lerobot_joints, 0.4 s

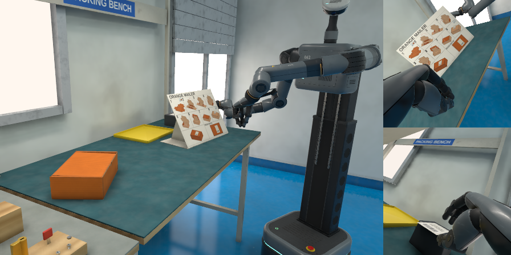R joints -17 16 40 75 -34 27 68, 388 -679 931, 77 -24 -59, 47 -42 77, 31, tips 17 23 123, 26 71 125, 6 71 124, -13 40 67. L joints 81 35 -82 74 119 -51 -49, 609 -35 998, -1 0 -100, 2 100 0, 0, tips 17 -40 123, 24 -52 125, 6 -50 124, -13 -41 61. Torso joints 751. Base. Camera 1559 880 1299, -57 -78 -24, -81 58 4
{"right_j1.pos": -17.3, "right_j2.pos": 16.4, "right_j3.pos": 40.0, "right_j4.pos": 75.2, "right_j5.pos": -34.0, "right_j6.pos": 27.1, "right_j7.pos": 67.5, "right_grip.pos": 32, "right_thumb_x.pos": 16.8, "right_thumb_y.pos": 23.2, "right_thumb_z.pos": 123.3, "right_index_x.pos": 25.7, "right_index_y.pos": 71.0, "right_index_z.pos": 124.6, "right_middle_x.pos": 5.6, "right_middle_y.pos": 70.8, "right_middle_z.pos": 124.5, "right_ring_x.pos": -13.1, "right_ring_y.pos": 40.2, "right_ring_z.pos": 66.5, "left_j1.pos": 80.8, "left_j2.pos": 34.8, "left_j3.pos": -82.1, "left_j4.pos": 73.5, "left_j5.pos": 118.6, "left_j6.pos": -50.9, "left_j7.pos": -49.5, "left_grip.pos": 0, "left_thumb_x.pos": 16.7, "left_thumb_y.pos": -40.0, "left_thumb_z.pos": 123.2, "left_index_x.pos": 23.9, "left_index_y.pos": -51.5, "left_index_z.pos": 124.8, "left_middle_x.pos": 5.6, "left_middle_y.pos": -49.5, "left_middle_z.pos": 124.2, "left_ring_x.pos": -13.3, "left_ring_y.pos": -41.2, "left_ring_z.pos": 61.4, "t1.pos": 751.0, "forward.pos": 0.0, "left.pos": 0.0, "turn_left.pos": 0.0}

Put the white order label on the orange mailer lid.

{"right_j1.pos": -5.2, "right_j2.pos": 15.4, "right_j3.pos": 44.6, "right_j4.pos": 60.9, "right_j5.pos": -29.4, "right_j6.pos": 36.5, "right_j7.pos": 53.7, "right_grip.pos": 32, "right_thumb_x.pos": 16.7, "right_thumb_y.pos": 23.8, "right_thumb_z.pos": 123.2, "right_index_x.pos": 25.7, "right_index_y.pos": 71.0, "right_index_z.pos": 124.6, "right_middle_x.pos": 5.6, "right_middle_y.pos": 70.8, "right_middle_z.pos": 124.4, "right_ring_x.pos": -13.3, "right_ring_y.pos": 40.2, "right_ring_z.pos": 66.6, "left_j1.pos": 80.8, "left_j2.pos": 35.0, "left_j3.pos": -82.1, "left_j4.pos": 73.7, "left_j5.pos": 118.6, "left_j6.pos": -50.9, "left_j7.pos": -49.4, "left_grip.pos": 0, "left_thumb_x.pos": 17.6, "left_thumb_y.pos": -43.9, "left_thumb_z.pos": 122.3, "left_index_x.pos": 23.8, "left_index_y.pos": -49.4, "left_index_z.pos": 124.0, "left_middle_x.pos": 5.6, "left_middle_y.pos": -48.7, "left_middle_z.pos": 123.9, "left_ring_x.pos": -13.3, "left_ring_y.pos": -41.2, "left_ring_z.pos": 61.5, "t1.pos": 751.1, "forward.pos": 0.0, "left.pos": 0.0, "turn_left.pos": 0.0}
